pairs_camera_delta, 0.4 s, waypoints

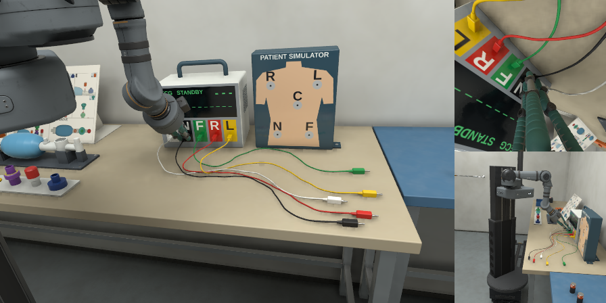R -142 -53 1010, 20 30 93, -6 95 -29, 15. Base. Camera 432, -8 -90 -43

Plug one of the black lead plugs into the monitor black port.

position x=+0 y=+2 z=-1 rotation rx=-0.5 ry=+0.1 rz=+0.0 grip=+11 | base forward=+0 left=+0 turn_left=+0.0
